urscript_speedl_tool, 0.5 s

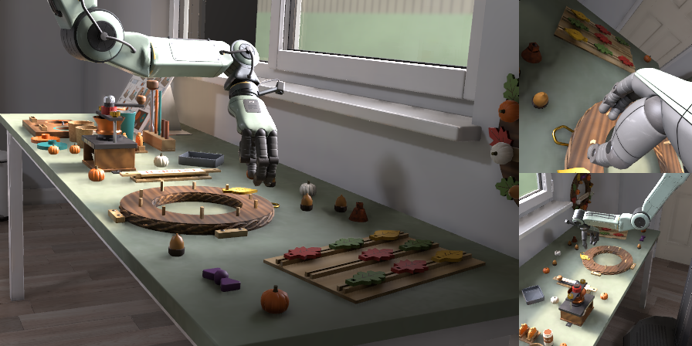R 12 300 1452, -1 100 1, 30 1 -95, 54, tips 19 20 149, 30 93 150, 8 93 150, -13 48 79. Base. Camera 380, 1 20 98, 100 -5 0

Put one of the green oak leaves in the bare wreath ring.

speedl(in_tool([0.052, 0.247, 0.000, 0.00, 0.00, -0.33]), a=5)
rq_move(135)
set_thumb([0.000, 0.000, 0.000])
set_index([0.000, 0.000, 0.000])
set_middle([0.000, 0.000, 0.000])
set_ring([0.000, 0.000, 0.000])
set_base([0.000, 0.000, 0.000])
